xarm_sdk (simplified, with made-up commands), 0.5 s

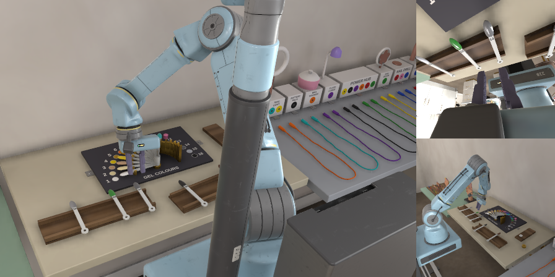R 456 114 905, -36 8 -93, -21 -98 0, 22. Base. Camera -444 513 1679, 68 -48 -56, -53 -84 8
arm.set_servo_cartesian([456.5, 114.3, 904.8, -180.0, 21.6, -12.3])
arm.set_gripper_position(260)
base.move(0.0, 0.0, 0.0)

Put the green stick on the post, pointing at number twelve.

arm.set_servo_cartesian([399.2, 176.2, 858.2, -180.1, 21.5, -1.8])
